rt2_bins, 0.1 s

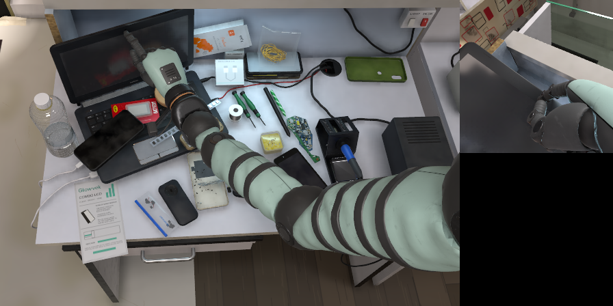R 573 345 172, 72 37 -58, 52 27 81, 0, tips 33 78 95, 27 115 119, 5 41 64, -11 37 59, -27 36 54. Base. Camera -125 262 1024, 47 -10 -88, -8 -99 7

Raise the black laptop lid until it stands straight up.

0 129 128 128 128 128 128 255 128 128 128 128 128 128 128 128 128 128 128 128 128 128 128 128 128 128
